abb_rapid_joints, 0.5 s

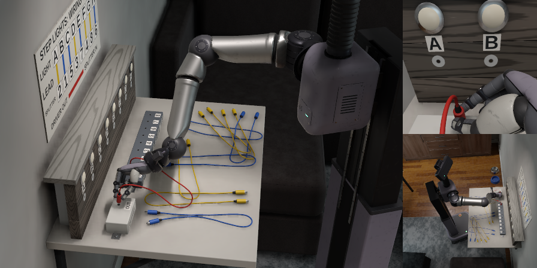R joints 89 30 45 88 -2 44 10, 621 -71 75, 51 59 -63, 77 -64 1, 3, tips 11 28 104, 13 49 106, 6 37 55, -9 35 50. Torso joints 832. Base. Camera 782 1289 1213, -23 -79 -57, -96 27 2
MoveAbsJ [88.5,29.7,45.3,88.3,-2.0,44.4,10.0], vmax, fine, tool0;
g_MoveTo 2.5;
Set_thumb [11.1,27.8,104.3];
Set_index [13.1,48.8,106.3];
Set_middle [5.7,37.0,55.4];
Set_ring [-8.8,35.3,49.8];
Set_torso [831.8];
Set_base [0.0,0.0,0.0];

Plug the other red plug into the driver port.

MoveAbsJ [87.5,29.4,45.4,86.8,-2.9,43.7,10.7], vmax, fine, tool0;
g_MoveTo 0.0;
Set_thumb [12.2,34.2,102.5];
Set_index [14.1,41.6,104.3];
Set_middle [5.7,37.0,55.1];
Set_ring [-8.8,35.3,49.4];
Set_base [-0.2,0.0,0.0];
